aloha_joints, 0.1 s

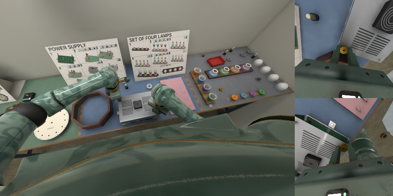R joints 6 14 -38 122 76 -151 154, 280 -111 72, 0 1 -100, -73 -68 -1, 23. L joints 55 26 -78 94 88 -105 -164, 415 105 72, 0 1 -100, -99 -12 0, 23. Torso joints 424. Base. Camera 101 -13 629, 44 -9 -89, -21 -98 0
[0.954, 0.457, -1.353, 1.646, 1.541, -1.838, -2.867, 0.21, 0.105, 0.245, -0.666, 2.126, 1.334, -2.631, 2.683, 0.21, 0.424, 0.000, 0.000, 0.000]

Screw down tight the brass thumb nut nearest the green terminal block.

[0.954, 0.456, -1.353, 1.644, 1.541, -1.837, -2.851, 0.35, 0.108, 0.253, -0.669, 2.126, 1.336, -2.624, 2.657, 0.35, 0.424, 0.000, 0.000, 0.000]
